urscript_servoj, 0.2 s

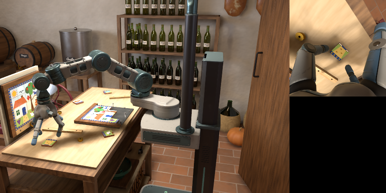R joints 15 -59 51 59 0 71 41, 582 311 892, -1 -1 -100, 100 6 -1, 78, tips 0 -49 157, 124 0 138, 0 48 158, -125 0 137. Torso joints 571. Base. Camera -165 1301 1510, 24 -90 -35, -97 -26 0
servoj([0.2595, -1.0310, 0.8952, 1.0260, -0.0082, 1.2331, 0.7170])
rq_move(131)
set_thumb([0.000, -0.049, 0.157])
set_index([0.124, 0.000, 0.138])
set_middle([0.000, 0.048, 0.158])
set_ring([-0.125, 0.000, 0.137])
set_torso([0.571])
set_base([0.000, 0.000, 0.0000])

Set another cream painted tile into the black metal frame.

servoj([0.2562, -1.0295, 0.9012, 1.0200, -0.0058, 1.2201, 0.7023])
set_thumb([0.000, -0.048, 0.157])
set_index([0.125, 0.000, 0.137])
set_ring([-0.125, 0.000, 0.138])
set_base([0.000, 0.000, 0.0002])
